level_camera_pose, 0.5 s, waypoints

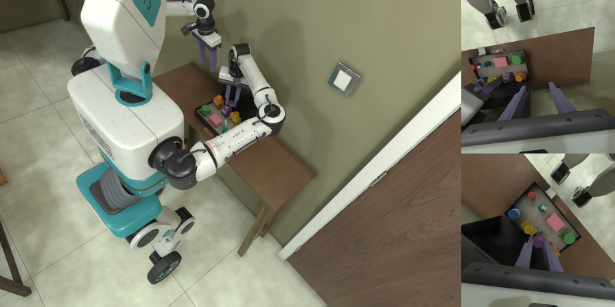R 122 852 878, 1 100 4, -98 0 19, 25. L 9 758 997, 12 99 10, -65 0 76, 60. Base. Camera 980, 11 81 58, 99 -14 0
R531713470501600504402500519025 L502690499512599510435500576060 B500500500

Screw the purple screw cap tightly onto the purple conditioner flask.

R528717474501600505402500518000 L473694507502600502436500577060
